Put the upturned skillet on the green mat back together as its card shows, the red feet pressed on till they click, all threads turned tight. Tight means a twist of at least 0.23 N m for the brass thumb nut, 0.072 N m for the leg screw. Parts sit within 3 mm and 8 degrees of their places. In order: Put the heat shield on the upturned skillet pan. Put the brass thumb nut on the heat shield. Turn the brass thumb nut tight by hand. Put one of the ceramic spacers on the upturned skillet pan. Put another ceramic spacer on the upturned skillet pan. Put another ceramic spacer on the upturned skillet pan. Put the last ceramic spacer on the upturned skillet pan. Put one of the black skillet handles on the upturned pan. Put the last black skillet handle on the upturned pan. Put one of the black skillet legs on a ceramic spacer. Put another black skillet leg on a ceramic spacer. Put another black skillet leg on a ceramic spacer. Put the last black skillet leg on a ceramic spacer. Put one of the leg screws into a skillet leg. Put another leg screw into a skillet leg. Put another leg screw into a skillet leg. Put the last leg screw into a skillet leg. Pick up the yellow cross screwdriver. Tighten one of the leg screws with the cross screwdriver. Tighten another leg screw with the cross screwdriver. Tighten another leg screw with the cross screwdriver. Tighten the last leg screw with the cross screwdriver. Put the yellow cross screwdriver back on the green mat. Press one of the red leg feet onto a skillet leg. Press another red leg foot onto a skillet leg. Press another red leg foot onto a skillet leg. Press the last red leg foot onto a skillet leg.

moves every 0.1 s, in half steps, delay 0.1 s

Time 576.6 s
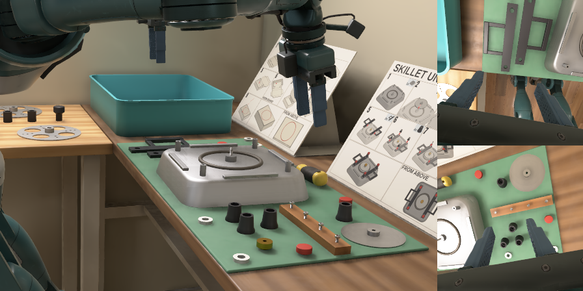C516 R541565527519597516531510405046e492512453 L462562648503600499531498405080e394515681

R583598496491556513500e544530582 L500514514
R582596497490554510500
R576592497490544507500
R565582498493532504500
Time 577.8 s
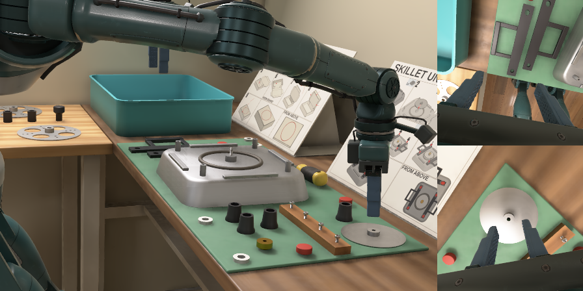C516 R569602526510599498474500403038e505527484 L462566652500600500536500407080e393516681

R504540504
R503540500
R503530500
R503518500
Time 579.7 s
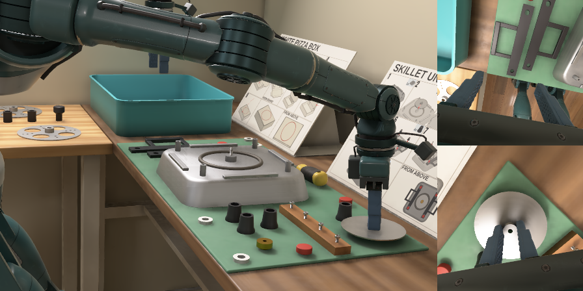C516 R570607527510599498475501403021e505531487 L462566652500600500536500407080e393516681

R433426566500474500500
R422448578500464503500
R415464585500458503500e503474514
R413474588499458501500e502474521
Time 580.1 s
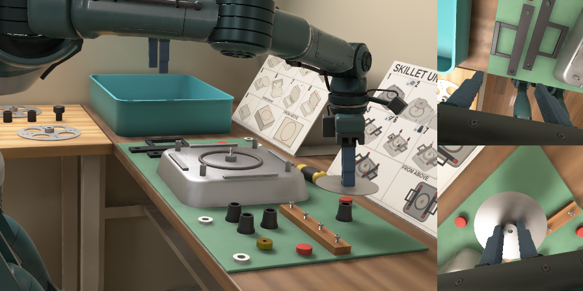C516 R557592540510599500493500400021e505521483 L462566652500600500536500407080e393516681

R411478589500458500500
R411480589501458501500
R411482587501458501500
R413482588500460500500
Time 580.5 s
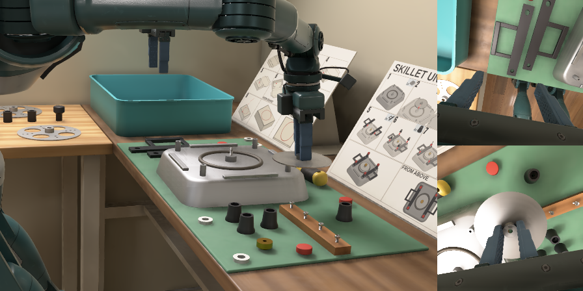C516 R538587559510600502524500403021e506517489 L462566652500600500536500407080e393516681

R413482588500460500500
R414484587500460500500
R418488582500468500500
R428494572500478500500
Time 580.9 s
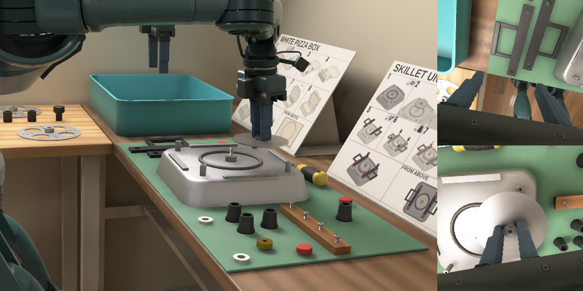C516 R519584578509600505552500415021e506516501 L462566652500600500536500407080e393516681

R451508547500488500500e493498543
R474516525
R492512509
hold
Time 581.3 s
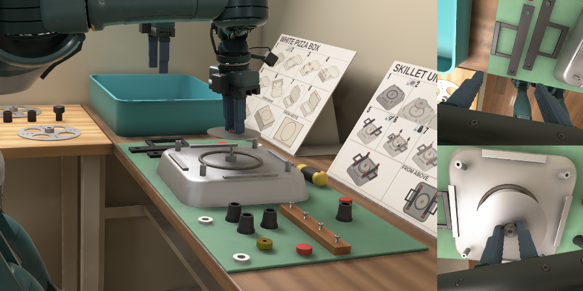C516 R508585589508599505561499421021e505516512 L462566652500600500536500407080e393516681

hold
hold
hold
R500512500501500501500
R499526501
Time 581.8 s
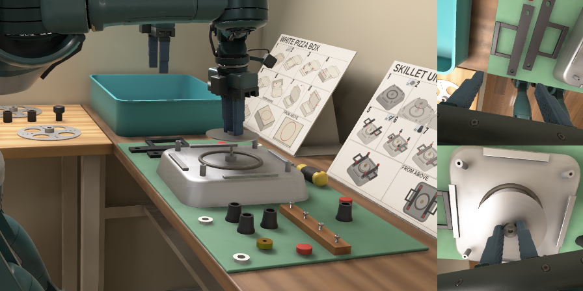C516 R508586589508600505561499421021e505516512 L462566652500600500536500407080e393516681

R500532500
R500526500
R500518500
R500512500
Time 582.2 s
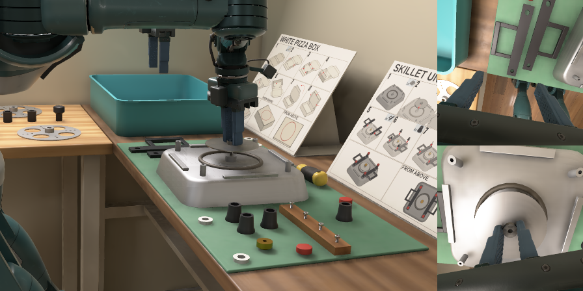C516 R508592589508600506561500421021e505520512 L462566652500600500536500407080e393516681

hold
hold
hold
R500508500
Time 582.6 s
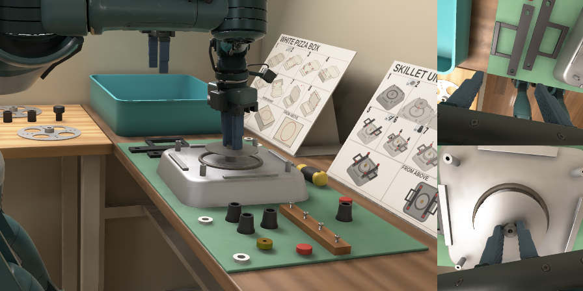C516 R508593589508600506561500421021e505520513 L462566652500600500536500407080e393516681

R500516500
R500516500
R500512500500498500510
hold
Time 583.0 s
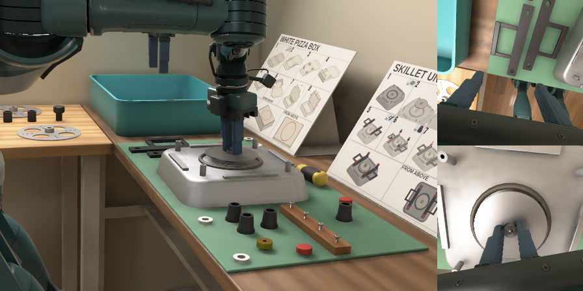C516 R508596590508600506561500421022e505522513 L462566652500600500536500407080e393516681

hold
hold
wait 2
R500476497
R502452489500502500512
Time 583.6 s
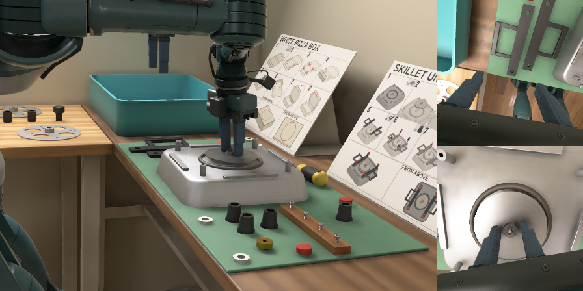C516 R508596589507600506562500421031e505522513 L462566652500600500536500407080e393516681

R510444452501506501500
R515450413500512503500
R519466386499518504500
R518484380499520504500 L500500500
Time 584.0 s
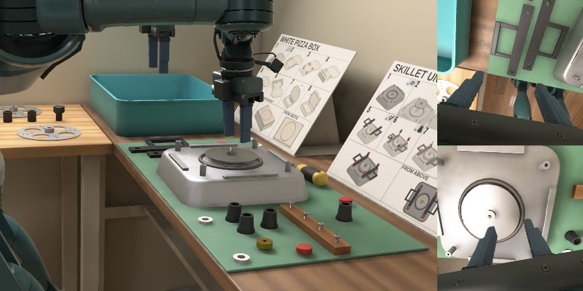C516 R510585577507600506557501418043e506516502 L462566652500600500536500407080e393516681

R520494376497522506500e487488384
R518498375496522504500
R520500373496524504500
R518502375497524506500
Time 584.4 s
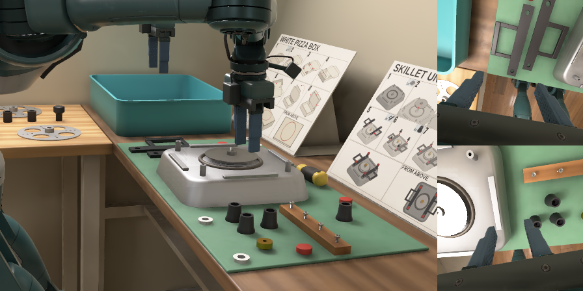C516 R514584550505600504543502409043e503514477 L462566652500600500536500407080e393516681

R520504376497524506500
R520508376496522504500
R518520380497522503500
R519536386497520503500e447512428
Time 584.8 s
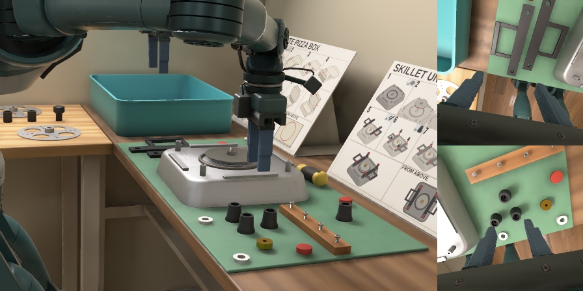C516 R518585523502600502526501403043e494516455 L462566652500600500536500407080e393516681

R514558412496514502500
R509570440497510500500
R505564469
R502544489
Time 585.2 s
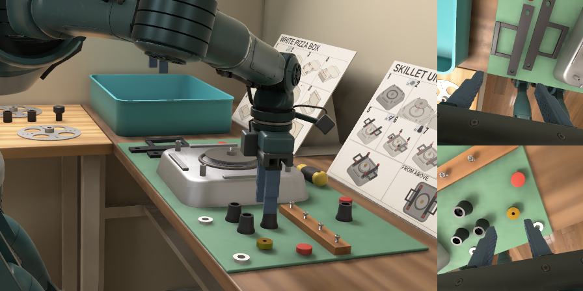C516 R521598506501600501516500401043e485520443 L462566652500600500536500407080e393516681

R501522499
hold
hold
hold
R500516500
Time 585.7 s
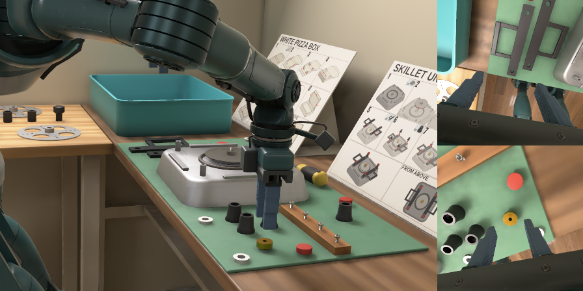C516 R521602506501600501516500401043e485522444 L462566652500600500536500407080e393516681

R501534501
R501544499
R501540499499500501500
R500530500
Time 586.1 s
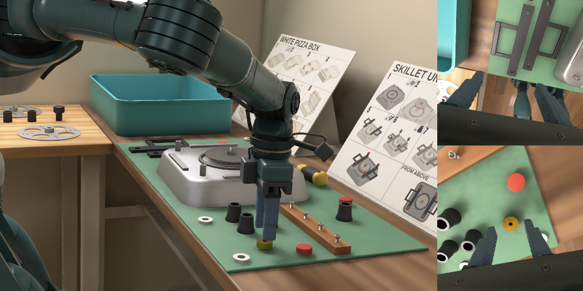C516 R521608506501600500516500401043e486523445 L462566652500600500536500407080e393516681

R501518501
R500508500
hold
hold
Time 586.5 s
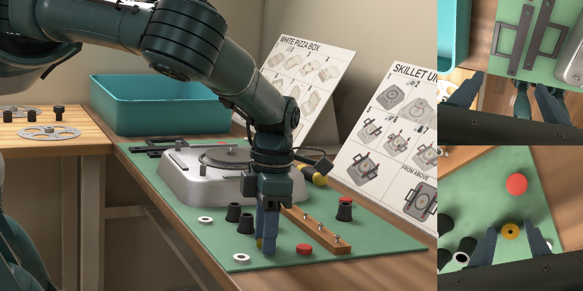C516 R522612506500600500516500401043e488525446 L462566652500600500536500407080e393516681

R500500500500500500460
R500500500500500500460
R500500500500500500460
R500500500500500500467
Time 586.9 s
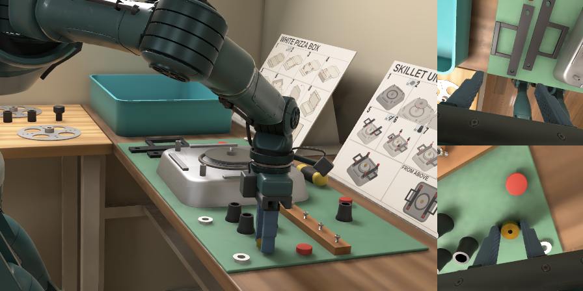C516 R522612506500600500516500401028e487525446 L462566652500600500536500407080e393516681

hold
hold
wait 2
R499480504
R496456516500498500500
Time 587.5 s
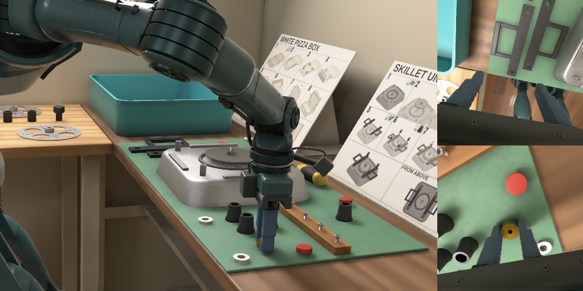C516 R521612506500600500516500401026e487525446 L462566652500600500536500407080e393516681

R493440546500488500500e513476515 Le500500500
R487438575500476500500e530474539
R484446597500464500500e542478558
R483456607500454500500 Le497494500
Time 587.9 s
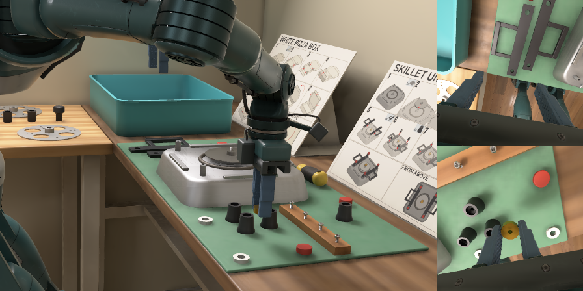C516 R519600517501600500528500404026e490521450 L462566652500600500536500407080e393516681

R481466611500450500500
R483472612501448501500
R481476614501448501500
R481474614500448500500
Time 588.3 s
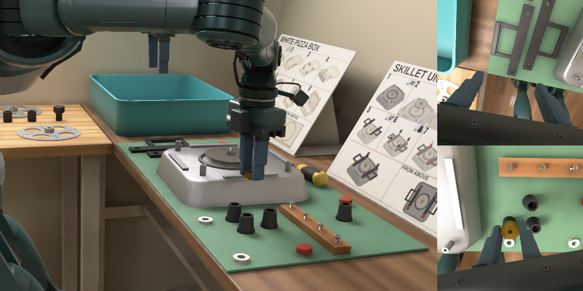C516 R516593541500600500562500421026e500518467 L462566652500600500536500407080e393515681

R480474612500450500500
R480476612500450500500
R481478614501450499500
R483478612501450499500e499492606
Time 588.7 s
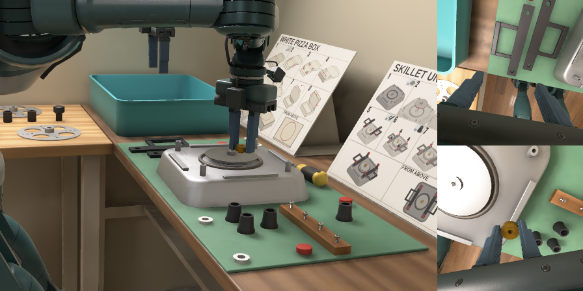C516 R511587566500600499587500450026e506517490 L462566652500600500536500407080e393515681

R482482604500460500500
R485490590500474500500
R489504558503488500500
R495514528503496500500
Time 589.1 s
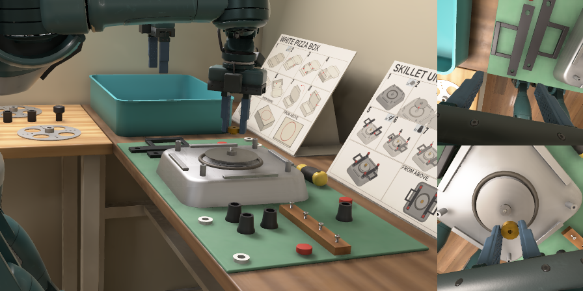C516 R508584587500600499597500474026e505516511 L462566652500600500536500407080e393516681

R499512510
hold
hold
hold
R501500499
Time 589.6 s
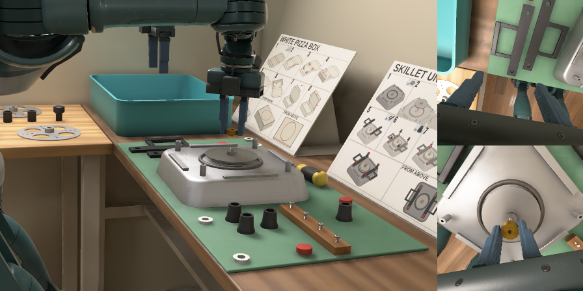C516 R507586589500600500597500475026e504518515 L462566652500600500536500407080e393516681

hold
R500508500
R500520500501500499500
R500528500
R503528500
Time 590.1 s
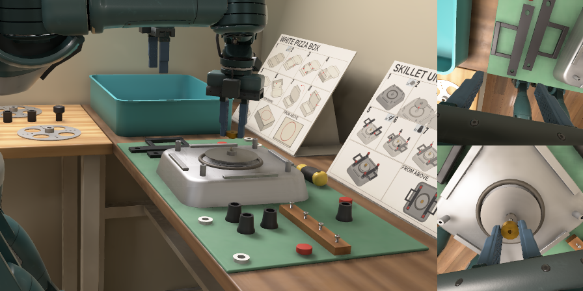C516 R507588589500600500597500475026e504519515 L462566652500600500536500407080e393516681

R500524500
R500516500
R500508500500526500500
R501502501500574500500
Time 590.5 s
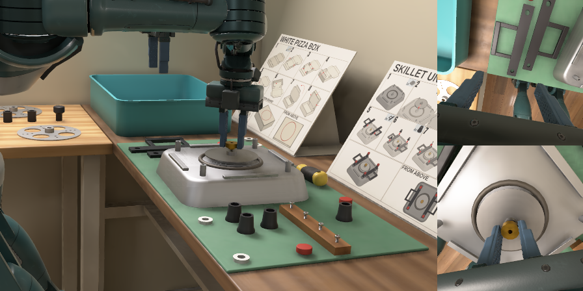C516 R508593589501600501597500475026e504521515 L462566652500600500536500407080e393516681

R501502501500606500500
R500502500501618499500
R500502500500620500500e499492501
R500502500500618500500
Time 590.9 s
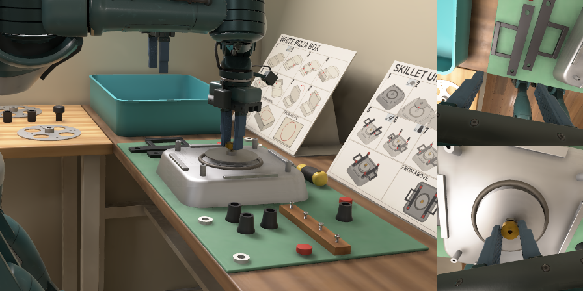C516 R508593589501600501560500420026e504521515 L462566652500600500536500407080e393516681

R500502500500618500500
R500502500500618500500
R500502500500618500500
R500502500500618500500
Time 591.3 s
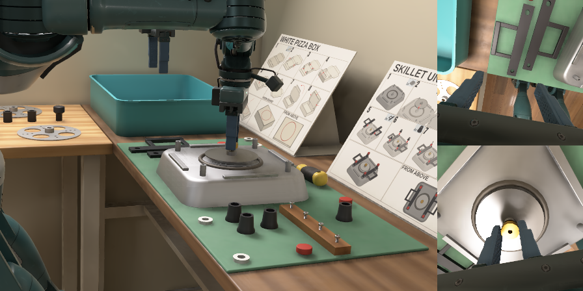C516 R508593589501600500476500403026e504520516 L462566652500600500536500407080e393515681

R500502500500618500500e499492504
R500502500500620500500
R500502500500618500500
R500502500500620500500
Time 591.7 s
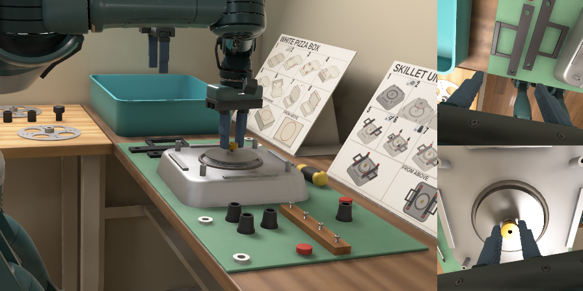C516 R508593589501600500410500457026e504519516 L462566652500600500536500407080e393515681

R500502500500620500500
R500502500500618500500e499490504
R500502500500618500500
R500502500500618500500
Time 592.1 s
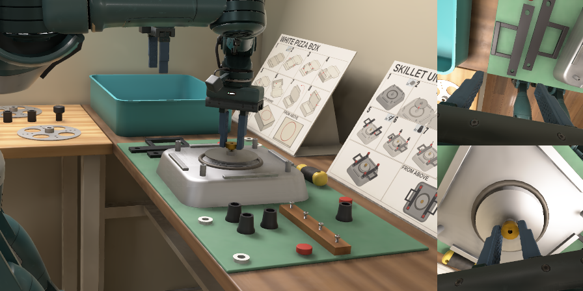C516 R508593589500600500409500542026e504518517 L462566652500600500536500407080e393515681

R500502500500620500500
R500502500500618500500
R500502500500620500500
R500502500500618500500
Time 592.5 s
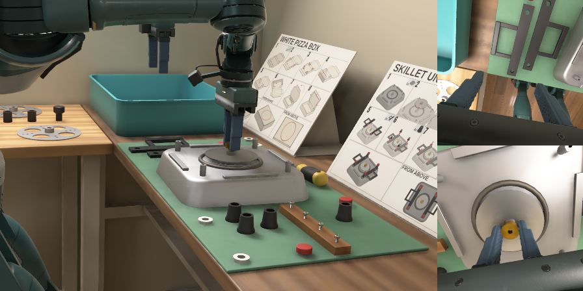C516 R508594589500600500475500597026e504516517 L462566652500600500536500407080e393515681

R500502500500618500500e497486506
R500502500500618500500
R500502500500620500500
R500502500500618500500
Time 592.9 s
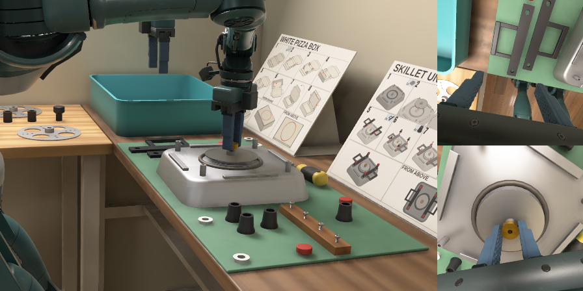C516 R508594589500600501558499581026e503514518 L462566652500600500536500407080e393516681

R500502500500592500500
R500502500500546500500
hold
hold
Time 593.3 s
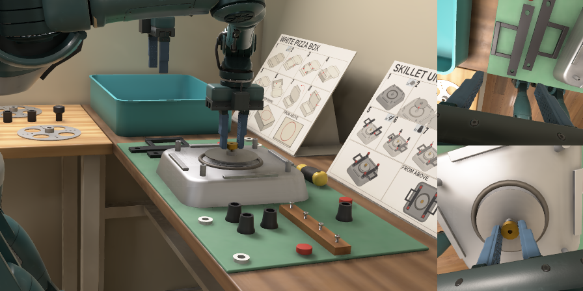C516 R508594589500600501595499530026e503512518 L462566652500600500536500407080e393516681

R500502500500500500510
hold
hold
hold
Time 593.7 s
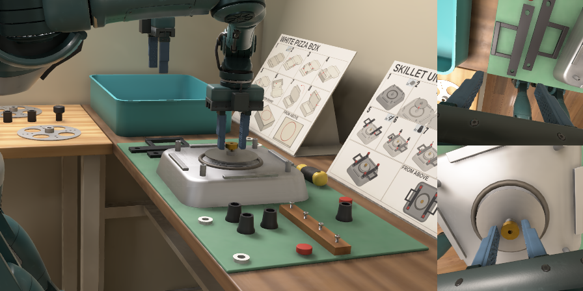C516 R508594589500600501596499529036e503513518 L462566652500600500536500407080e393516681

R501500501500490500500
R500500500500450500500
R500498500500408500500
R500498500500388500500
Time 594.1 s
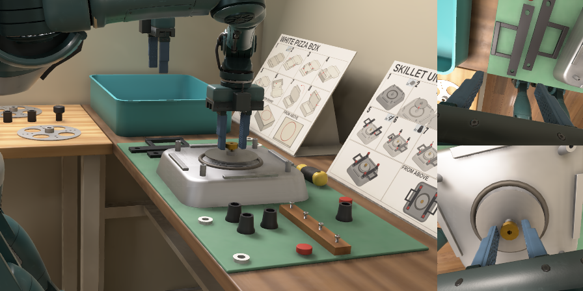C516 R508594589500600501590499544036e503513518 L462566652500600500536500407080e393516681

R500500500500384500500
R500500500500382500500
R501500499500382500500
R500500500500382500500
